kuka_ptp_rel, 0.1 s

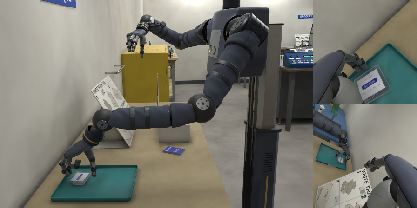R joints 45 74 -27 125 107 -57 -17, 441 -201 395, 17 30 -94, 47 81 34, 96, tips 15 -12 123, 23 106 124, 6 106 125, -10 40 66, -22 39 59. L joints 39 24 -25 57 42 -53 -14, 679 289 36, -1 0 -100, -96 28 1, 75, tips 15 -1 124, 24 -92 126, 7 -92 126, -10 -40 66, -21 -39 60. Torso joints 843. Base. Camera 520 1235 508, -11 -96 -25, -99 12 -3

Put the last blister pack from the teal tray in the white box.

R: PTP_REL {A1 0.06, A2 -0.17, A3 -0.08, A4 -0.18, A5 -0.06, A6 -0.11, A7 -0.06}
L: PTP_REL {A1 -0.61, A2 0.22, A3 0.05, A4 0.54, A5 -0.01, A6 0.12, A7 0.14}
L: GRIP(75.7)
